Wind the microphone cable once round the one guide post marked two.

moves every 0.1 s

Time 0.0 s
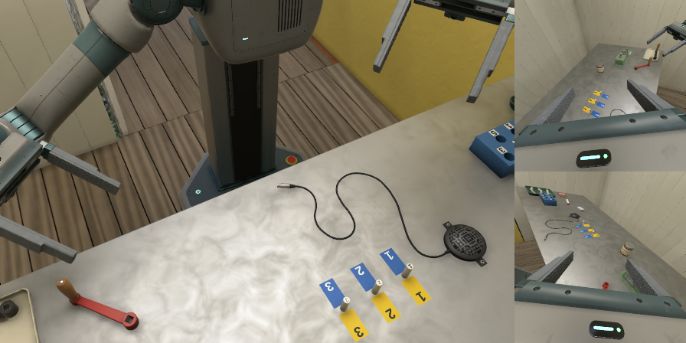C551 R438636340586543474478485404128e369667416 L559599374457551425414501550128e652612454

R501499501 L501499502
R500496501 L501497502
R500490501e500491499 L501490502e500492500
R500481502e500482499 L500481501e500483499
R501472502e499473498 L500472501e499475499
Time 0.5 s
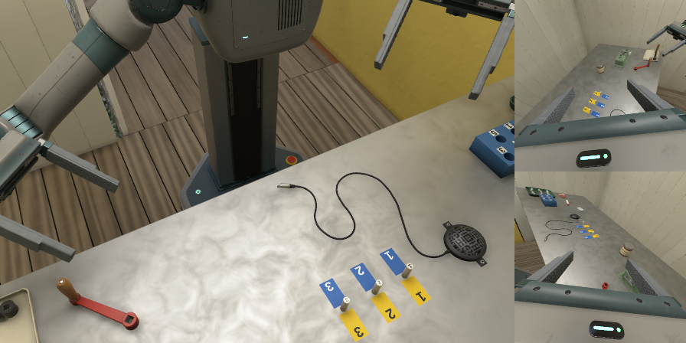C551 R438634340586543474478486404128e369665416 L559596374457551425414501550128e652609454

R501468502e499470498 L500469502e499472498
R501467502e499469497 L501468502e499471499
R501469501e500470498 L501469502e500472499
R500470502e500471499 L501471501e500473500
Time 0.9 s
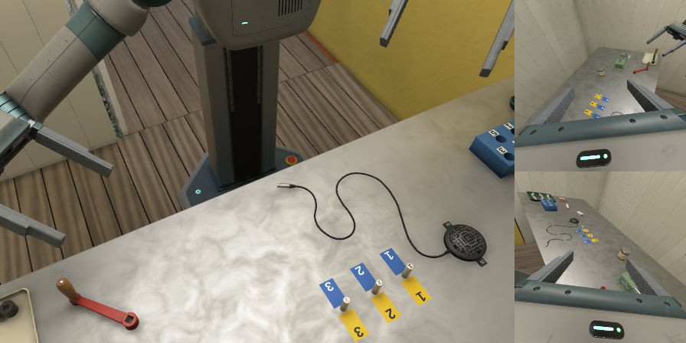C551 R438624340586543474478486404128e368655416 L559586374457551425414501550128e652600453

R500471502e500472499 L500471502e500473500
R500474502e501475500 L500475502e500476500
R501482501e502481502 L500482502e501482502
hold
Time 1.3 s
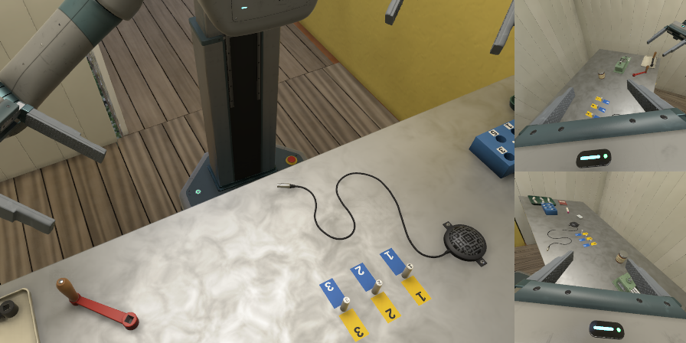C551 R438615340586543474478486404128e368647416 L559578374457551425414501550128e652591454

L501497501
hold
hold
R500498502
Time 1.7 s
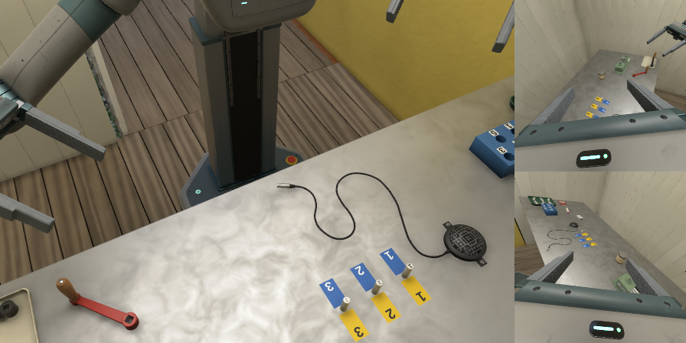C551 R438615340586543474478486404128e369646416 L559577374457551426414501550128e652590454

hold
R501500502500500500460
R507506500500500501460
R514515497501499501460
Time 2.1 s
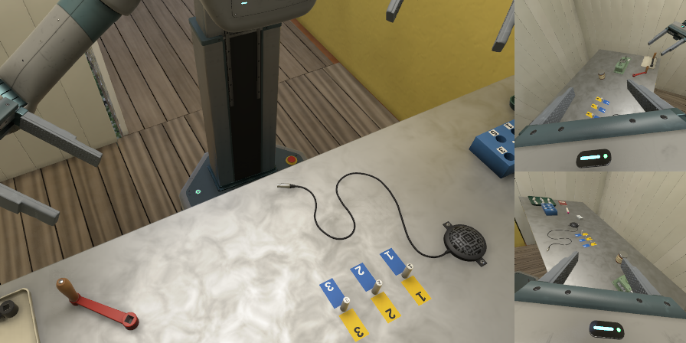C551 R438615340586544474478486404089e369646416 L559577374457551425414501550128e652590454

R525526496502498502460
R533536497503497503466
R541543501503497504500
R545546505503497504500
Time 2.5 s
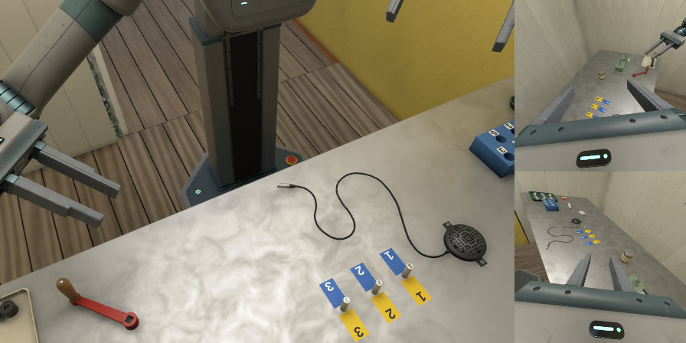C551 R448626338585547478481488403045e372649416 L559577374457551425414501550128e652590454

R547546511503498504500
R548545517503498503500e520523505
R548542523503497503500e520524507
R549541527503497503500e521524508
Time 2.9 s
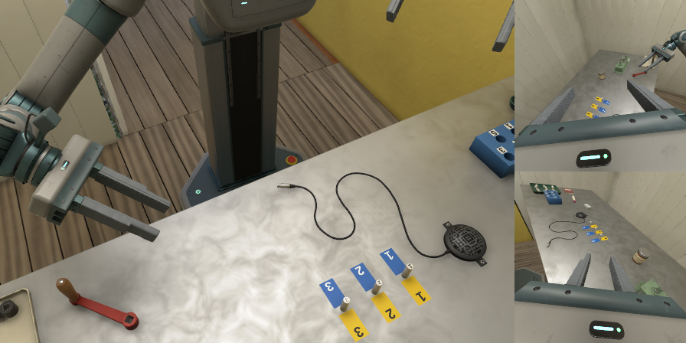C551 R464642343584551482484491402045e378656418 L559577374457551425414501550128e652590454

R548538531503497503500e519522509
R548536534503498503500e519522510
R546534538502498503500e519522512
R546532540502498503500e521522513
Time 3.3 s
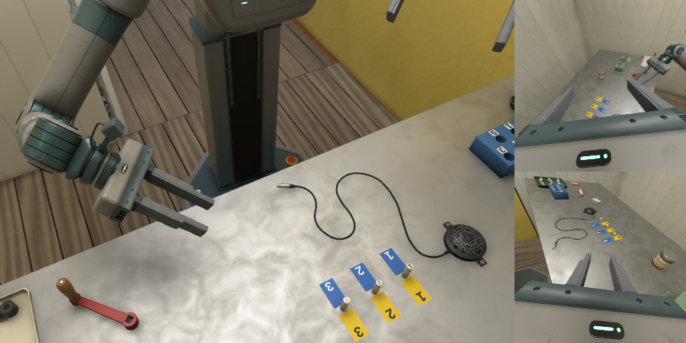C551 R480655353582555486487494401045e384664422 L559577374457551425414501550128e652590454

R545531542502497503500e522522514
R545530544503497503500e524522514
R544528546503497503500e525523515
R543526547
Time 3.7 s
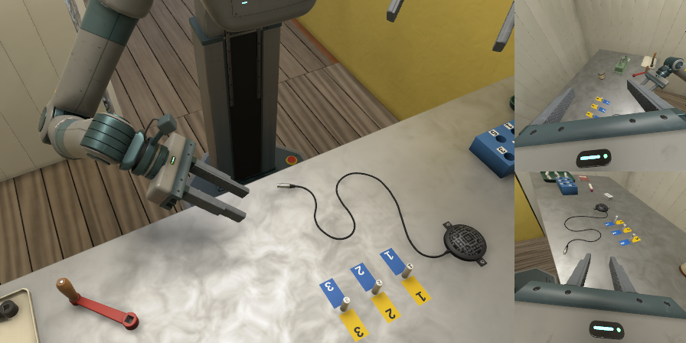C551 R495665367581558490491496401045e391671427 L559577374457551425414501550128e652590454

R542525549502498502500
R541524549502498502500
R538521547502498502500
R534518543502498502500
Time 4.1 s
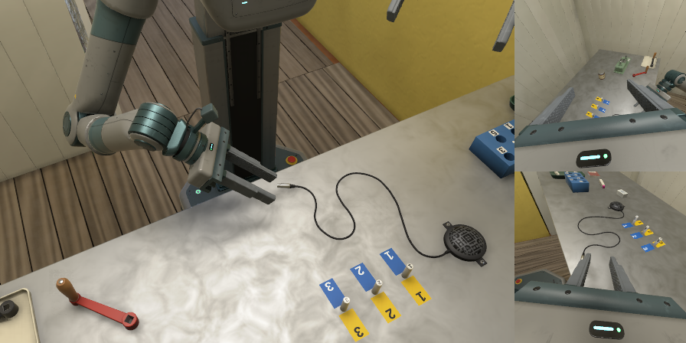C551 R509674383580560493493498400045e400679434 L560577374457551425414501550128e652590454

R527514534
R519510525501499501500
R510505515
R504502508
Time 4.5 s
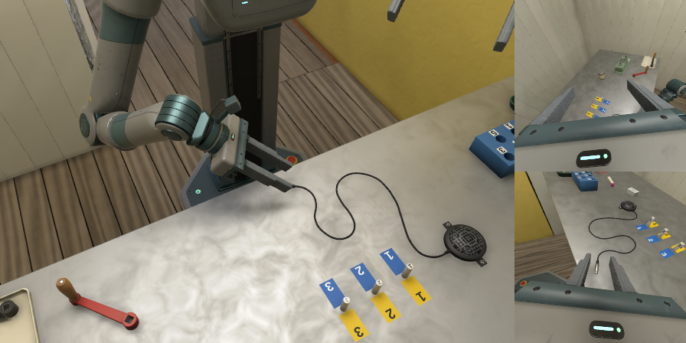C551 R516678393579561495494499400045e406683439 L560577374457551425414501550128e652590454

hold
hold
hold
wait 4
R499505500501500500500
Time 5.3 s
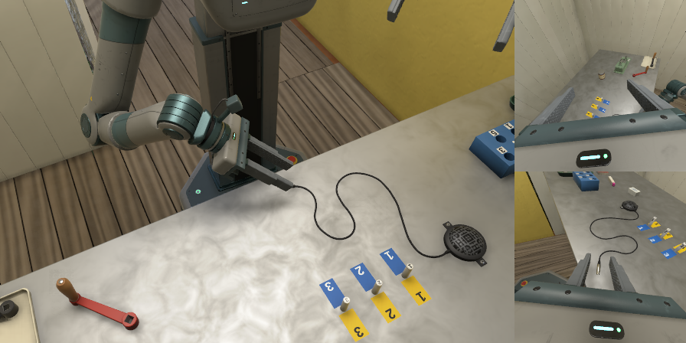C551 R516678393579561495494499400045e406683440 L560577374457551425414501550128e652590454

R499512500
R499516500
R499516501e501502511
R500513501
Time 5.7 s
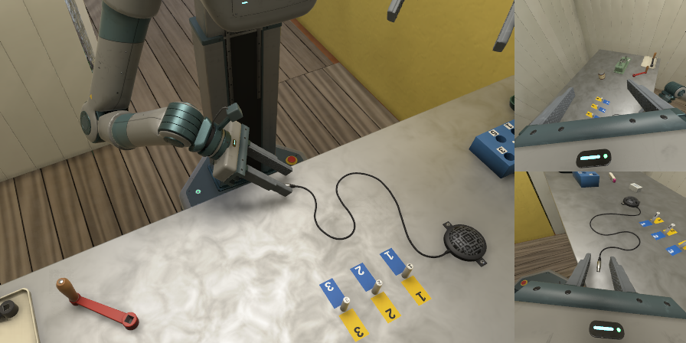C551 R516683393579562496494500400045e405683442 L560577374457551425414501550128e652590454

R500510501
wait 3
R499500501
hold
hold
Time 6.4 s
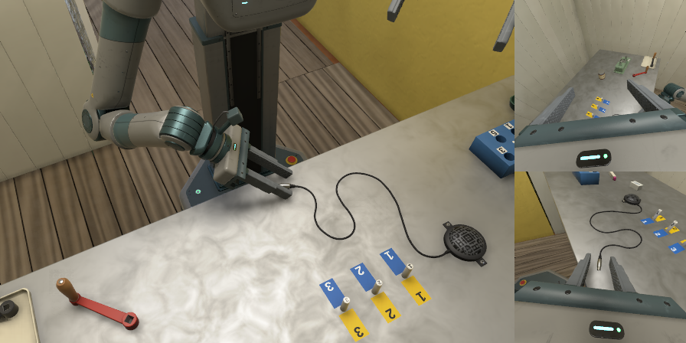C551 R516685393579561495494500400046e406683445 L560577374457551425414501550128e652590454

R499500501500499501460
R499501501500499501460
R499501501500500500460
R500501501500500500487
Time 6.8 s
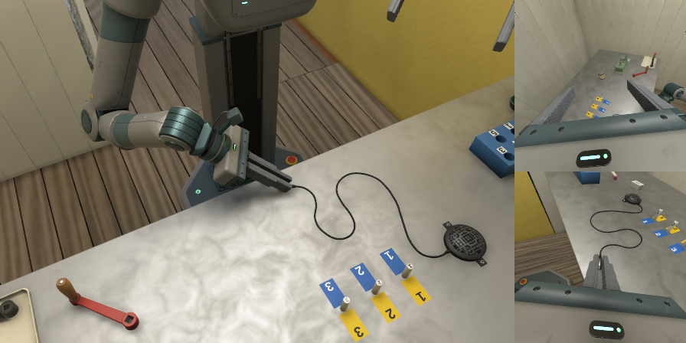C551 R516685393579562496495500400009e405683444 L560577374457551425414501550128e652590454

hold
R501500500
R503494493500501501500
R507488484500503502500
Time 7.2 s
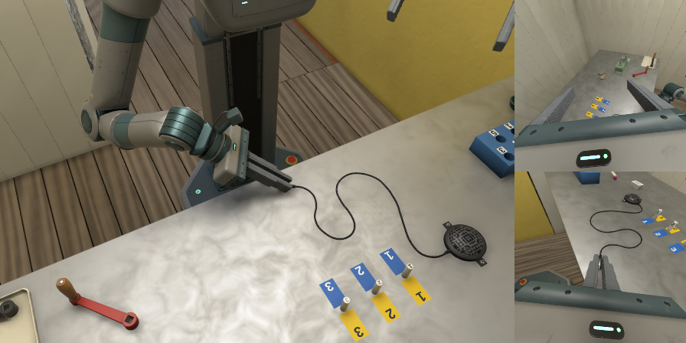C551 R516685393578562496494500400009e406683443 L560577374457551425414501550128e652590454

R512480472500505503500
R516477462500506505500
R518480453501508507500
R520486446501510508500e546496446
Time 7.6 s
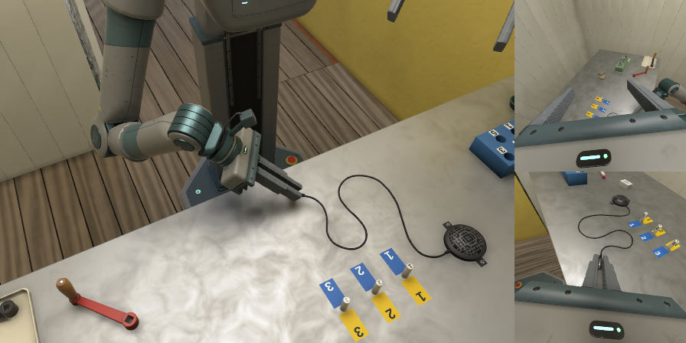C551 R521679381575566491488500401010e416684429 L560577374457551425414501550128e652590454

R521492440501512508500e549494449
R523495437501513509500e550491451
R523496439501512508500e546488453
R523497444501510507500e541486458
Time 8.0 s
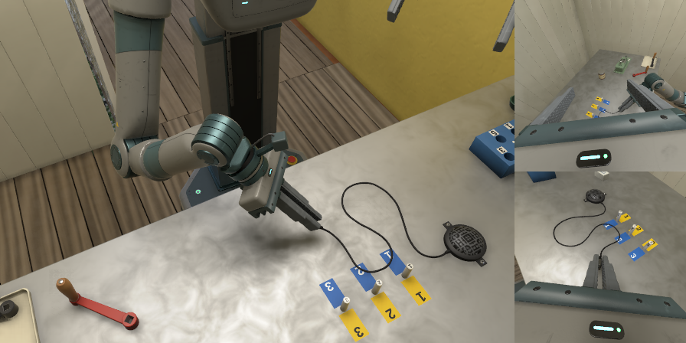C551 R529677361566573483475500403009e432681412 L560577374457551425414501550128e652590454

R518498456e530487469
R513498469500503502500
R507498483
R503499493500501500500
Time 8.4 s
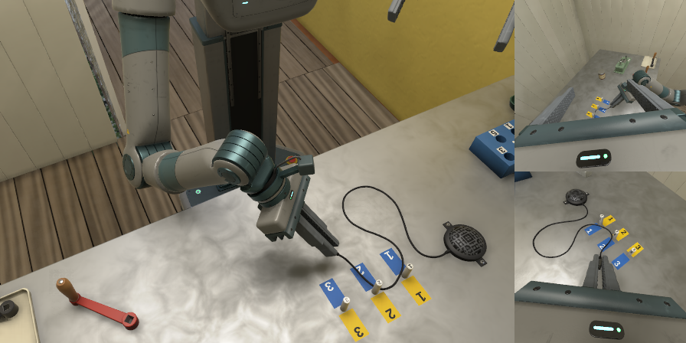C551 R535677348562576480470500405009e440677404 L560577374457551425414501550128e652590454

hold
hold
hold
R504499492
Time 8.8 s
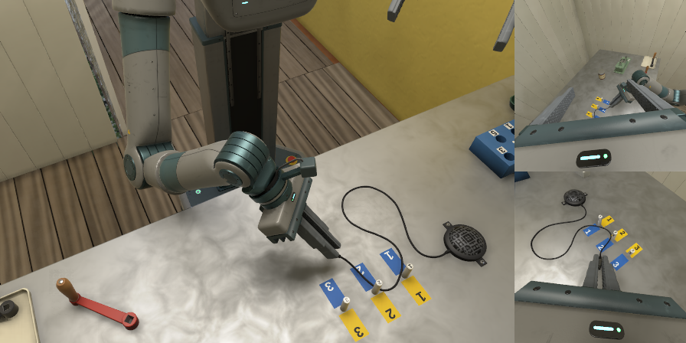C551 R535677348562576480469500405009e440677403 L560577374457551425414501550128e652590454

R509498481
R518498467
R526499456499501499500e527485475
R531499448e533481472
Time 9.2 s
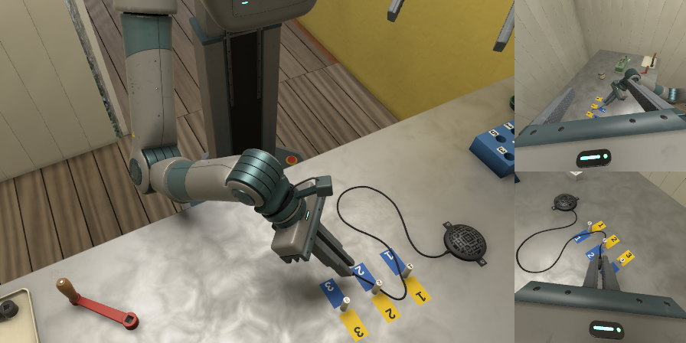C551 R542677337562576480469500405009e445674398 L560577374457551425414501550128e652590454

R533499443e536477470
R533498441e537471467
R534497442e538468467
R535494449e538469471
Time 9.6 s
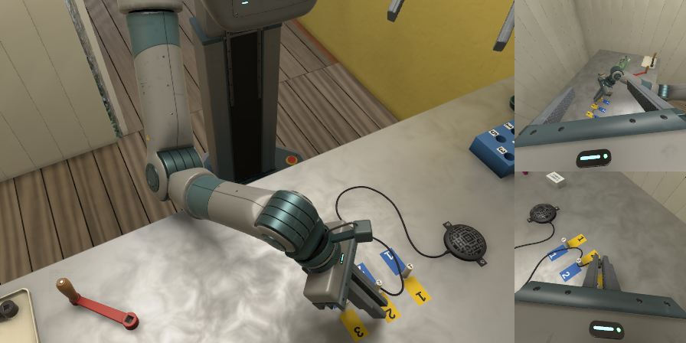C551 R553677318562576481470501405010e457665387 L560577374457551425414501550128e652590454

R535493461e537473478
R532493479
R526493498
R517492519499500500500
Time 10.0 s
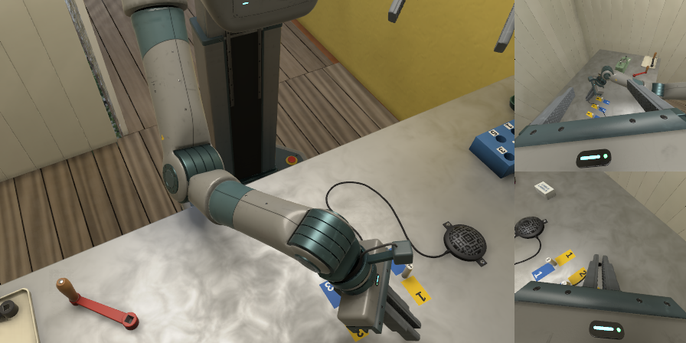C551 R564675311562575479468500405009e468658382 L560577374457551425414501550128e652590454

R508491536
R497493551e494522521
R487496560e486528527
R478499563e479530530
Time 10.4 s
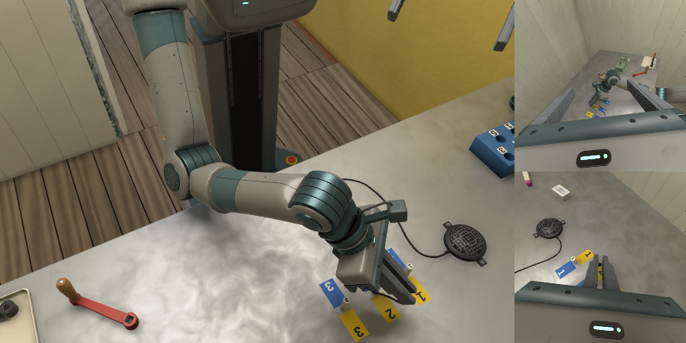C551 R563673327562575478468499405009e466664388 L560577374457551425414501550128e652590454

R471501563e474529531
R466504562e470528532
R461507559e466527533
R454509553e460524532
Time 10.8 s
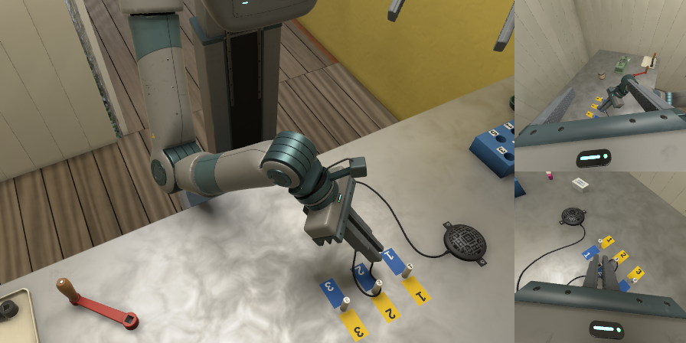C551 R552674347563575478468499405009e456674399 L560577374457551425414500550128e652590454

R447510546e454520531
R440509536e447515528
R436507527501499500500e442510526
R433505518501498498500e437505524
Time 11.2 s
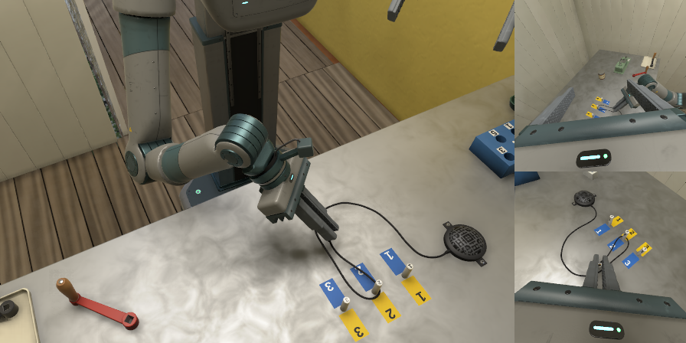C551 R533677358563575479469499405009e439681409 L560577374457551425414501550128e652590454

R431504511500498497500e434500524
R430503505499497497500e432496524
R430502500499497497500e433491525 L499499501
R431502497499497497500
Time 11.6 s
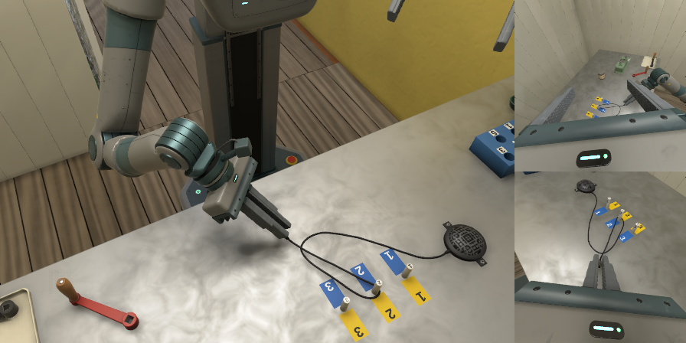C551 R510678359567572480472500404009e417680418 L560577374457551425414501550128e652590454

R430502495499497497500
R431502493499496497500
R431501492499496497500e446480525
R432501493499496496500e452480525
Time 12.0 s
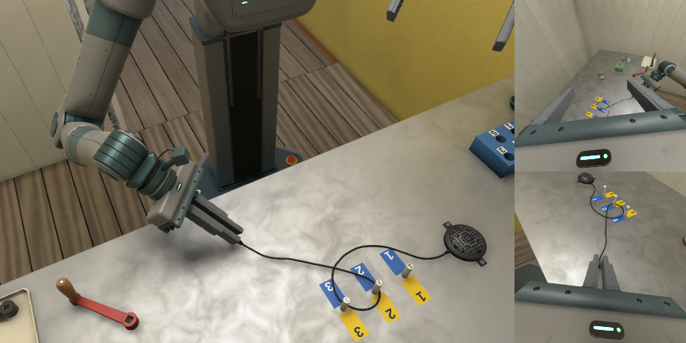C551 R487679357570569483476500403009e395674427 L559577374457551425414501550128e652590454

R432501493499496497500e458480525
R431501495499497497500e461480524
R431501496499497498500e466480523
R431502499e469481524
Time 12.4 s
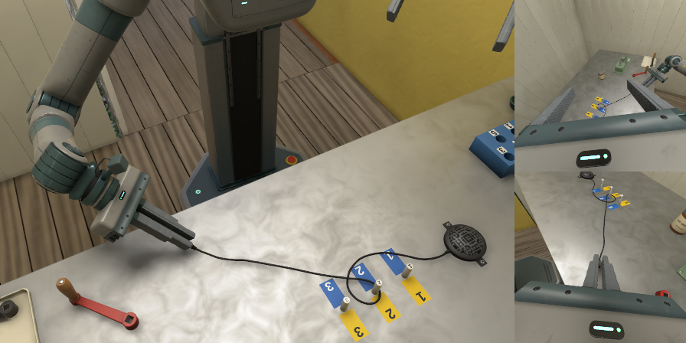C551 R467680355574566484479500402009e382667436 L559577374457551425414501550128e652590454

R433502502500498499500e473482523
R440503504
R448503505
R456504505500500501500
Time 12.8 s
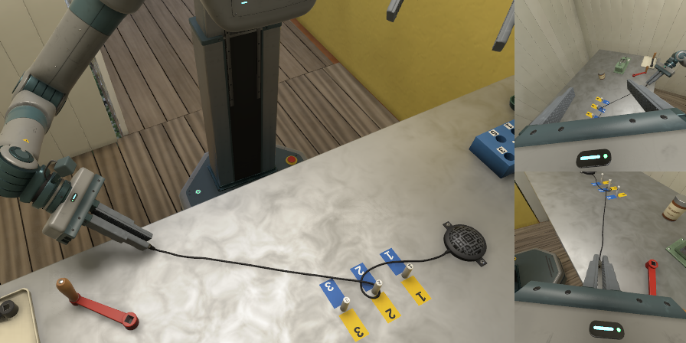C551 R444681355575565486481500402009e374662443 L559577374457551425414501550128e652590454

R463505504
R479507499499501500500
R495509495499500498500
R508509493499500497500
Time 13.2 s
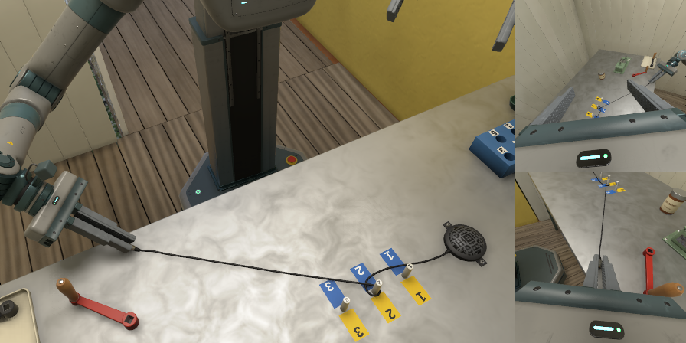C551 R437683355576564485481500402009e372661446 L559577374457551425414501550128e652590454

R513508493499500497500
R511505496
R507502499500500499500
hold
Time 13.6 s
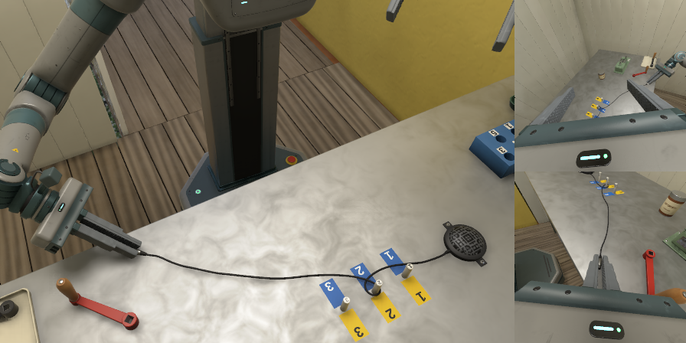C551 R440685353577562485481500402009e374663445 L559577374457551425414501550128e652590454

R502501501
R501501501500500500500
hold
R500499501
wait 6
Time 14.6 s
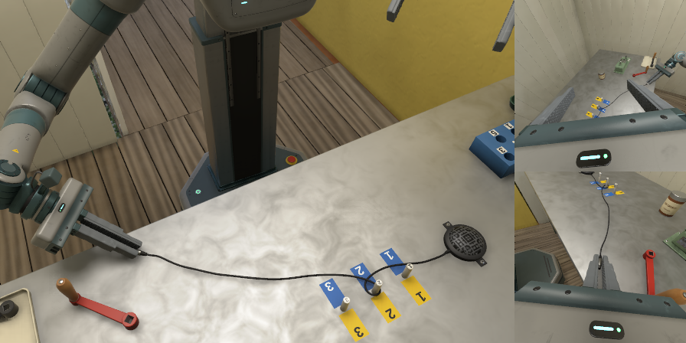C551 R440685353577561485481500402009e374663445 L559577374457551425414501550128e652590454

hold
R501500501500500500540
R501501501500500500540
R501501501500500500533
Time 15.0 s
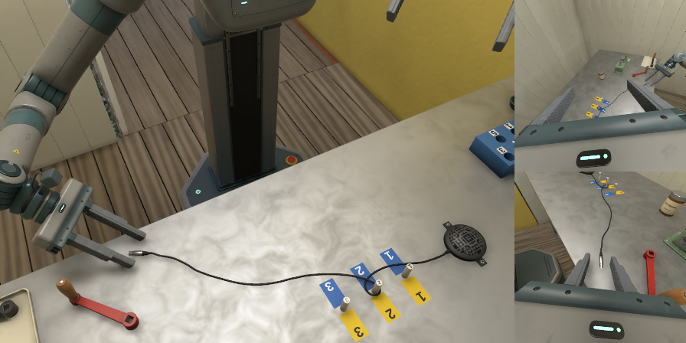C551 R440685353577561485481500402049e374663445 L559577374457551425414501550128e652590454

R501499501
R500492501
R498482502
R496470502
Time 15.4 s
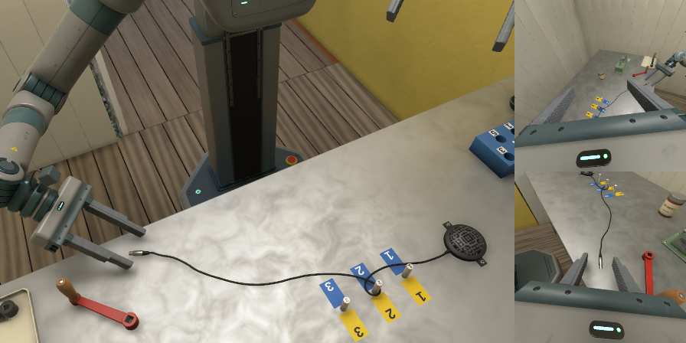C551 R440682353577561485481500402060e374662445 L559577374457551425414501550128e652590454

R493460503
R490452503
R488448504
R487451504
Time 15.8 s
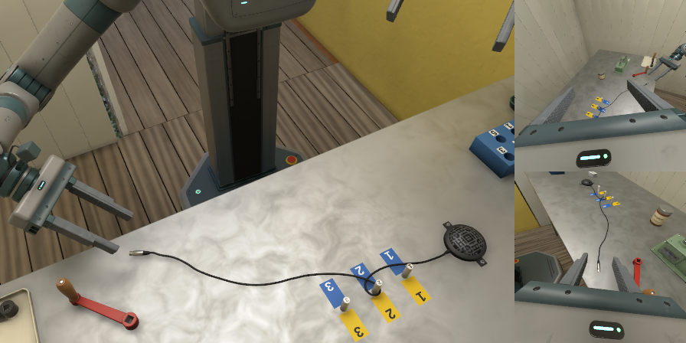C551 R437667354577562485481500402060e368656442 L559577374457551425414501550128e652590454

R488456504
R490466503
R493475503
R497486502
